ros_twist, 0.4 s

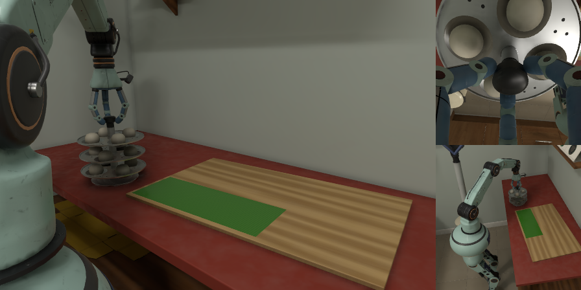R 415 493 192, -1 -1 -100, -38 -93 1, 32, tips 0 -22 146, 22 13 146, -22 12 147. Base. Camera -78 -383 362, 72 64 -26, 66 -75 -1

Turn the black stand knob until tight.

twist: {linear: {x: 0.000, y: 0.000, z: 0.000}, angular: {x: 0.00, y: 0.00, z: 0.00}}
gripper: {position: 0.042}
thumb: {thumb_x: 0.000, thumb_y: -0.016, thumb_z: 0.002}
index: {index_x: 0.011, index_y: 0.007, index_z: 0.001}
middle: {middle_x: -0.013, middle_y: 0.007, middle_z: 0.002}
cmd_vel: {linear: {x: 0.000, y: 0.000}, angular: {z: 0.000}}
